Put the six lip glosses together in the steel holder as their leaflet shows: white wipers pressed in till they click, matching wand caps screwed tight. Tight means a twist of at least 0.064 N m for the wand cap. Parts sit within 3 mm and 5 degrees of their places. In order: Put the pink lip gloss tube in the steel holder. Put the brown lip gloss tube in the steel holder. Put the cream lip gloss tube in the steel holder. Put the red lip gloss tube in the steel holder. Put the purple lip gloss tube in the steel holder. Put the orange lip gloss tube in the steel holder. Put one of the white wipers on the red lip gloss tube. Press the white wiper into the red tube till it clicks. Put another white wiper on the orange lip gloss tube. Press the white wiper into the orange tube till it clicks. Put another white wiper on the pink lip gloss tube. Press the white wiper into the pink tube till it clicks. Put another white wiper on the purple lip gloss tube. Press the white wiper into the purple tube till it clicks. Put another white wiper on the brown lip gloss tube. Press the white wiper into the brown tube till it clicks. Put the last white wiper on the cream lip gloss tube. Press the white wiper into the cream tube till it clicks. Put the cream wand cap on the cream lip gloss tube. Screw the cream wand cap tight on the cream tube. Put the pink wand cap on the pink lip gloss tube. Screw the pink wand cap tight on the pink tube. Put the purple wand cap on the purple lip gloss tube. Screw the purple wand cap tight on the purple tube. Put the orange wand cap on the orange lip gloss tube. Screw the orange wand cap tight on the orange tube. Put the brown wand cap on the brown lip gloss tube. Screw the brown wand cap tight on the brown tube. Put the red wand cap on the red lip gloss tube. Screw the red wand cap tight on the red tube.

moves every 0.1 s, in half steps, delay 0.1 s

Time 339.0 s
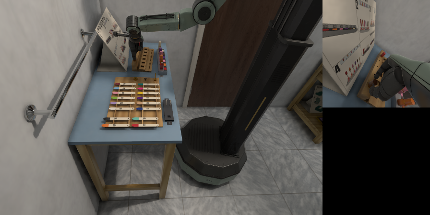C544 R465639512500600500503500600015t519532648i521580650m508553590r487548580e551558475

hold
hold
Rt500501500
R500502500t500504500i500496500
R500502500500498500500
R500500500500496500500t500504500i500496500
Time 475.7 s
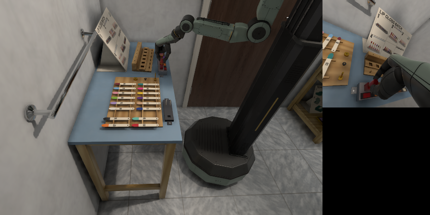C544 R509637504500600499414501551006t519538648i522571650m508554576r487552567e620573470

R503504499503550499500
R503504499501550498500
R500504500501550498500
R500504500501558498500
R501506498501564498500
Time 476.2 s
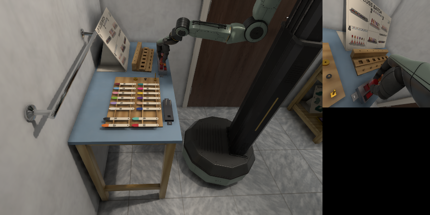C544 R509637504499600499448500586006t520538648i522571650m508554576r487552567e616573471

R501504498502566496500
R501504498500574496500
R499506497499580497500
R500506500499582497500
R501504498500586496500
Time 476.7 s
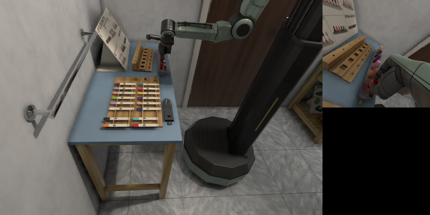C544 R509637504498600500517501599006t520538648i522571650m508554576r487552567e597571471

R499506497500588496500
R498506499500586496500
R500504500499586497500
R500504500499564497500
R500504500497528497500
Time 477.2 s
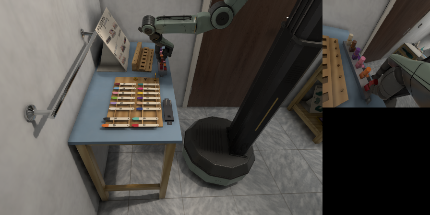C544 R509637504498600501583501556006t520538648i522571650m508554576r487552567e572561474

Ri501489497
hold
hold
hold
R500504500501496498500t501506499i501495499
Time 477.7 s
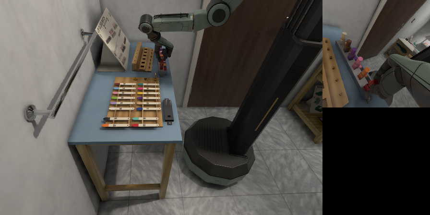C544 R509637503499600500587500550006t520538648i521571650m508554576r487552567e568559476

R500506500500494500500t500499500i500500499
R500506500500494500500i500501500
R500504500500488500500t500499500
R500500500500460500500t500499500i500501500
R500500500500430500500i500501500
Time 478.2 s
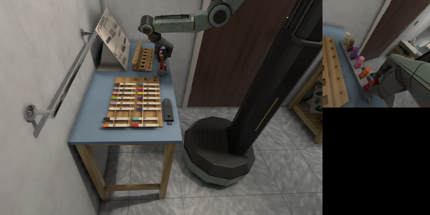C544 R509638504499600500581501559009t520536648i521573650m508554576r487552567e569560475

R503500499500416500500t500497500i499502500
R503498499502412501500t500498500
R502498501502410501500t500499500i500503500m500500502r500499503
R499500502502412501500t500501500i500503500m500501505r500497507
R499500502501414503500m500500506r500497508
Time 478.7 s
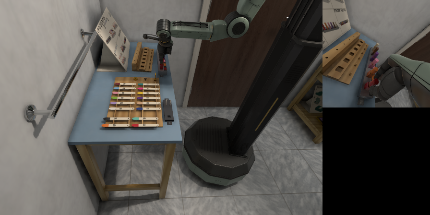C544 R509638504501600499514501599012t520534648i521576650m508554577r487551569e592569471

R500500500501420503500m500498509r500498508
R500500500501428503500m500498507r500499505
R500498500501432503500m500500503r500500504
R500498500501438503500m500500503
R499500502501444503500
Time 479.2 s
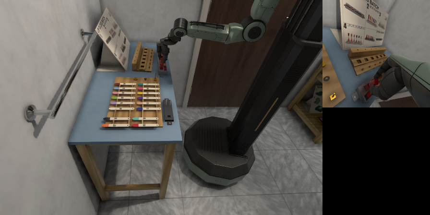C544 R509638504501600500445501584012t520535648i521578650m508553586r487548579e613573471

R499500502499448502500
R500500500500450500500m500500502
R500500500500450500500
R500500500499452502500
R500498500499454502500
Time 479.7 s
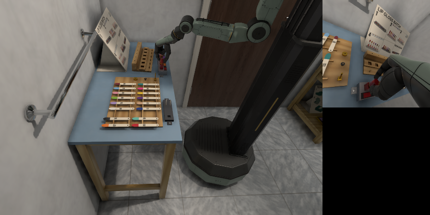C544 R509638504501600500412501548012t520535648i521578650m508552590r487549579e620573471

R500498500499454502500
R499500502499454502500
R499500502500454500500
R500500500500452500500
R500500500500452500500
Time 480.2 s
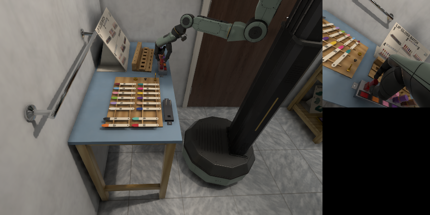C544 R509637504500600500400500504012t520535648i521578650m508552590r487549579e618573471

R500500500500450500500
R500500500501442498500
R500500500499438497500
R497500501498436499500
R498500499498428499500
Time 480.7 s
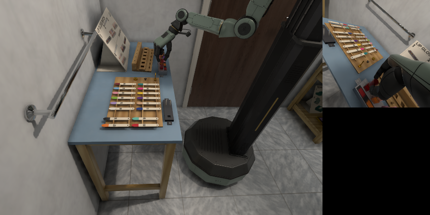C544 R509637503500600500412500452012t520535648i521578650m508552590r487549579e608572477

R500498500501420498500
R500498500501416498500
R500500500499410497500
R500500500500408496500
R500498500502408496500
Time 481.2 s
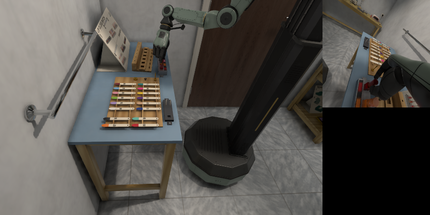C544 R509637503499600500474500404012t520535648i521578650m508552590r487549579e588566490

R501498498501406498500
R503498499502406496500
R503498499502406496500
R501498498502408496500
R501498498503410497500
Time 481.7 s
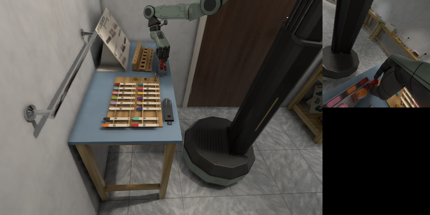C544 R509637503499600499559500419012t520535648i521578650m508552590r487549579e564553495

R503496499503438499500
hold
R502500501503496499500
hold
R499500502501500498500i500498500
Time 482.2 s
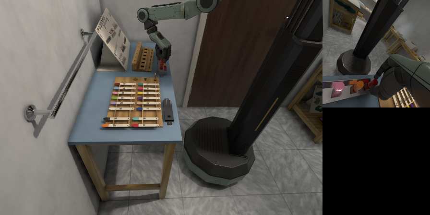C544 R509637503499600500584500446012t520535648i521578650m508552590r487549579e557549491

R498500499501502498500t499504500i500495500
R498502499501504498500i500494500
R500502500500506500500t500504500
R502500501500508500500t501500500
R502500501500536500500t501505499i501494498m500500499r500500499
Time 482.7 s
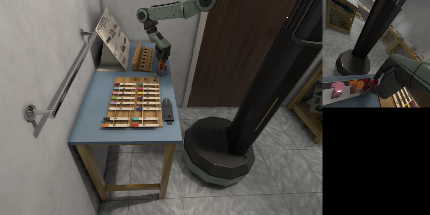C544 R509637503500600500582500443007t519537649i521574651m508552590r487549579e556548492

R499500502500572500500t501510497i502489496m500499496r500500496
R499502502500590500500t501513497i502487496
R500502500499594502500t502512496i502489496m500500496r500500496
R500500500499594502500t502513497i502488497m500500496r500500497
R500500500499594502500m500500496r500500497
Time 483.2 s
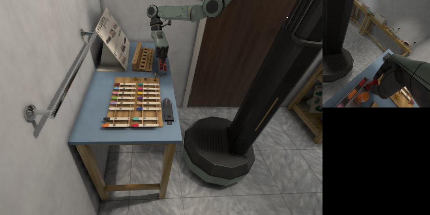C544 R509637503501600501523500403005t519538648i521572650m508552585r487549575e568556495

R500500500499596502500t502512497m500500496r500501497
R502502501499596502500
R502502501499592502500t502510497i501490496m500500496r500501497
R502500501501588503500t503509498i501491497r500501497
R502500501501586503500m500500497r500501497
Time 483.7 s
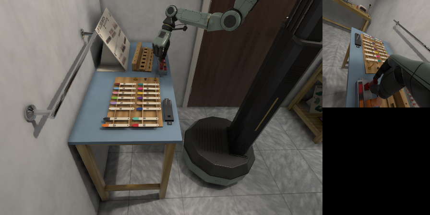C544 R509637504501600500439500421005t519538648i521572650m508552579r487550570e593568487

R500500500501578503500t503511497i502490497m500501498
R500500500501570503500t502512496i501489496r500501498
R500500500501566503500i501488496m500502498
R500500500502560501500
R501500498502554501500
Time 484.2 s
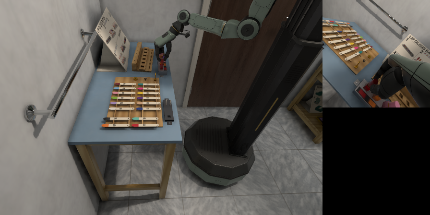C544 R509637504501600499402500479005t519538648i521572650m508554576r487551567e611573475

R501500498501550503500
R502500501501550503500
R502500501502548501500
R500500500502548501500
R500500500500548500500
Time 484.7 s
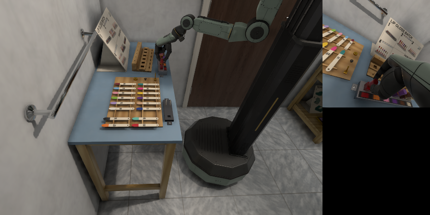C544 R509637504500600499404500527006t519538648i521572650m508554575r487551567e619573471

R501500498500546500500
R501500498502546501500
R500500500501548498500
R500500500501548498500
R500500500500548500500
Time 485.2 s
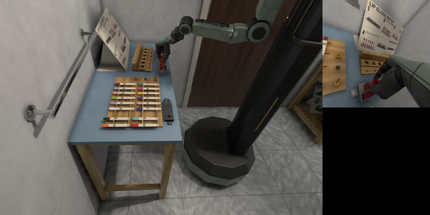C544 R509637504500600499426500567006t519538648i521572650m508554575r487551567e619573471

R501500498500554500500
R501500498500560500500
R498500499501564498500t504512497
R498500499499568497500
R499500497499574497500
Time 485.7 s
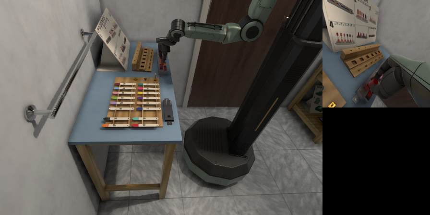C544 R509637504499600500474499596006t520538648i521572650m508554575r487551567e610573471

R501500498499580497500
R500500500499586497500
R498500499498588499500
R498500499498588499500
R501500498497582497500
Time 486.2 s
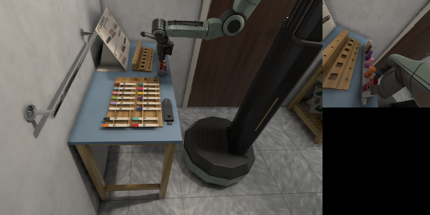C544 R509638504498600501551500586006t520538648i521572650m508554575r487551567e586567471

R500498500497552497500
hold
R500500500498504499500
R501500498
Rt501512497
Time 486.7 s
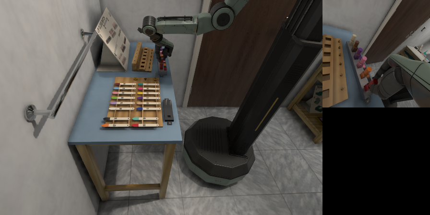C544 R509637504499600501576500566006t520538648i521572650m508554575r487551567e573562474

R500500500
Rt501510497i501491497
R500500500500498500500t501504499i501496499
R500500500500496500500t501500500i500501500
R500500500500494500500t501499500
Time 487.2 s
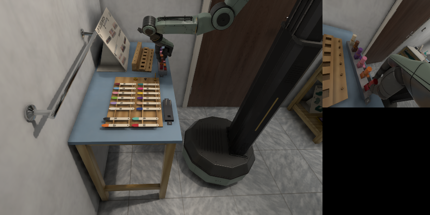C544 R509637503499600500575500566007t520538648i521572650m508554575r487551567e573562474

R500500500500490500500t500499500
R500500500500464500500t500499500i500501500
R500500500500432500500t500498500i500502500
R502500501500416500500t500498500
R502500501502412501500i499502500m500500501r500499501
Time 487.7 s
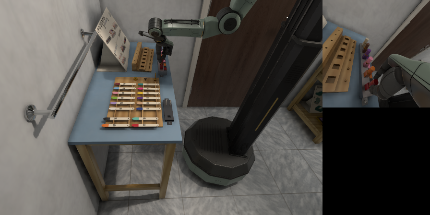C544 R509638504500600500545500589010t520535648i521575650m508554575r487551567e582566472

R502500501501412503500i499502500m500499506r500498505
R500500500499416502500t499500500m500499505r500498506
R500500500501420503500i500501500m500500506r500499506
R500500500501428503500m500500503r500499507
R500498500501436503500m500497506r500499506
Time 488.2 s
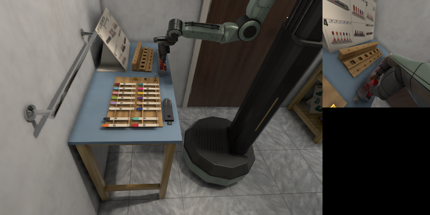C544 R509638504501600500467501595012t520534648i521578650m509553582r487549574e607572471

R500498500501438503500m499498505
R499500502499442502500m499500506r500500502
R497500501499448502500m500501502
R498500499499452502500m500501502r500500501
R500500500499452502500
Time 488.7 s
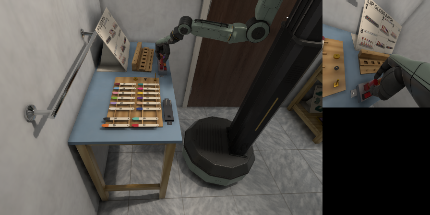C544 R509637504501600500423501563011t519534648i521578650m508552588r487548579e618573471

R500500500499452502500
R500500500499454502500
R499498502499454502500
R499498502500454500500
R500500500500452500500
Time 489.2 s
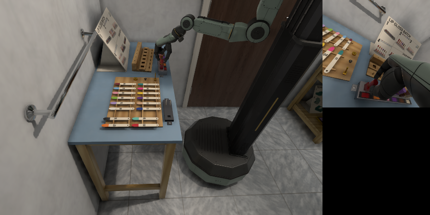C544 R509637504500600500403500523012t519534648i521578650m508552589r487548580e620573471

R500502500500450500500
R500500500500450500500
R500500500498448499500
R500500500498444499500
R498500499500438500500
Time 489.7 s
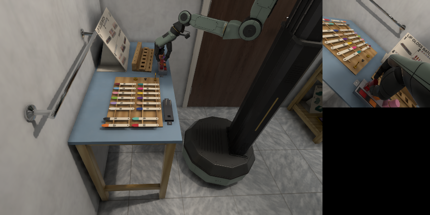C544 R509637503500600500404500474012t519534648i521578650m508552589r487548580e613573474

R498500499500434500500
R499500502499426497500
R500500500499420497500
R500500500499414497500
R500500500501410498500
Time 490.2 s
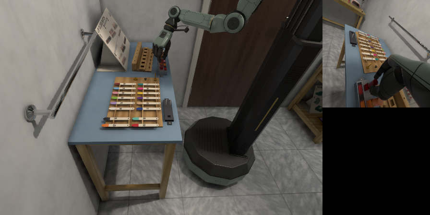C544 R509637503499600500444500417012t519534648i521578650m508552589r487548580e597569485

R500498500501408498500
R501500498502406496500
R501498498502406496500
R501498498502406496500
R501498498502406496500
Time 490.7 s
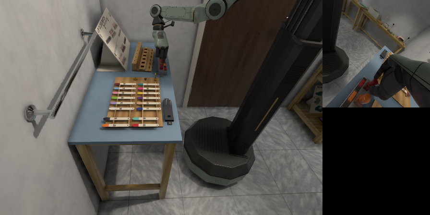C544 R509637503499600500529500404012t519534648i521578650m508552589r487548580e572558495

R502498501502406496500
R502498501503412497500
R501498498503446499500
R501500498503482499500
hold
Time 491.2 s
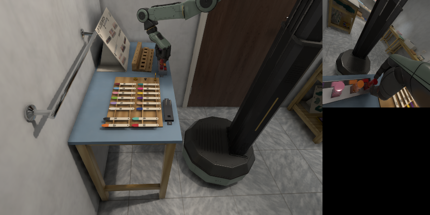C544 R509637503499600499584500445012t519534648i521578650m508552589r487548580e557549491

hold
R499500502501502498500t500501500i500498500
R500500500501504498500t500505500i500494500
R500500500500506500500
R502502501500512500500t500504500
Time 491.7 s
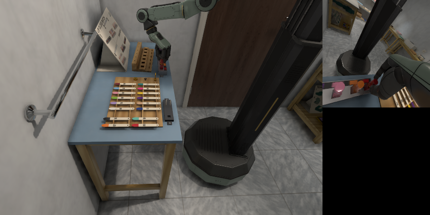C544 R509637503500600500583500444007t519537649i521575650m508552589r487548580e556548491

R499500502500544500500t500501499i500497499
R499502502500578500500t501506498i501492497m500500498r500500498
R499502502500592500500t502511497i502488496m500500496r500500496
R502500501499594502500t502513497i502488497
R502500501499594502500i502489497m500500496r500500496
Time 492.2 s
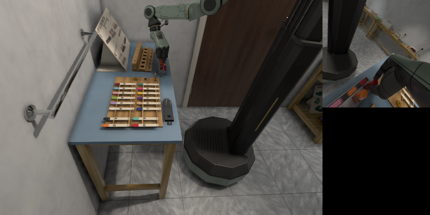C544 R509637503501600501537500407005t519538648i521572650m508553586r487548577e564553495

R500500500499594502500m500500496r500500497
R500502500499594502500m500500496r500500497
R500502500499594502500m500500496r500501497
R502500501499592502500
R502500501501588503500t503511497m500500496r500501497
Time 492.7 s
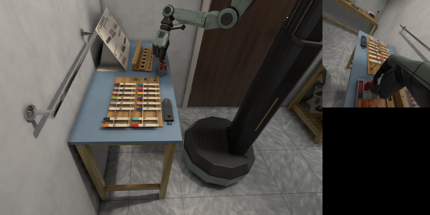C544 R509637504501600500450500414005t519538648i522572650m508553581r487549572e588566490

R502500501501584503500
R503500499501578503500m500501497r500501497
R501500498501570503500
R500500500502564501500
R500500500502558501500m500501499r500502499
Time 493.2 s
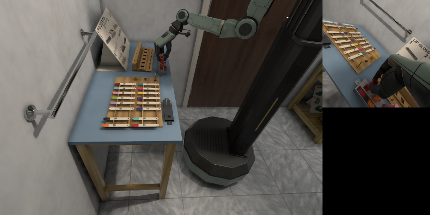C544 R509637504501600499404500470005t519538648i522572650m508554577r487550568e609572477

R500500500501552503500
R500500500501550503500
R503500499502550501500
R503500499502548501500
R500500500502548501500
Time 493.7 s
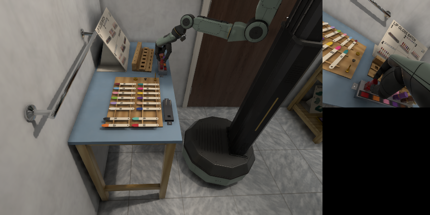C544 R509638504500600499402500520006t519538648i522572650m508555576r487552567e618573471

R500500500500546500500
R500500500500546500500
R500500500502548501500
R501500498502548501500
R501500498501548498500
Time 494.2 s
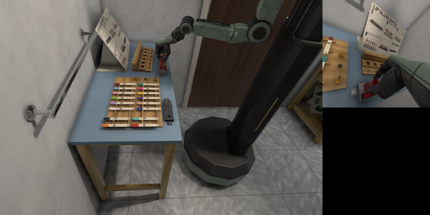C544 R509638504499600500421500562006t519538648i522572650m508555576r487552567e620573470

R500500500501550498500
R498500499500554500500
R499500497500560500500t503512496
R501500498499564497500
R500500500499570497500
